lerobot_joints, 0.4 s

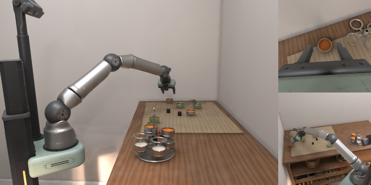R joints -15 50 -11 59 49 43 119, 811 211 96, 50 48 -72, 68 -73 -1, 68. Torso joints 388. Base. Camera -73 -1094 406, 44 88 -19, 89 -45 -3
{"j1.pos": -14.5, "j2.pos": 50.2, "j3.pos": -11.4, "j4.pos": 58.6, "j5.pos": 49.0, "j6.pos": 43.0, "j7.pos": 118.7, "grip.pos": 62, "t1.pos": 388.1, "forward.pos": 0.0, "left.pos": 0.0, "turn_left.pos": 0.0}

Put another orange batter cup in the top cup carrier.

{"j1.pos": -16.5, "j2.pos": 51.3, "j3.pos": -12.5, "j4.pos": 57.4, "j5.pos": 49.1, "j6.pos": 39.7, "j7.pos": 122.1, "grip.pos": 62, "t1.pos": 388.1, "forward.pos": -0.1, "left.pos": -0.1, "turn_left.pos": 0.0}
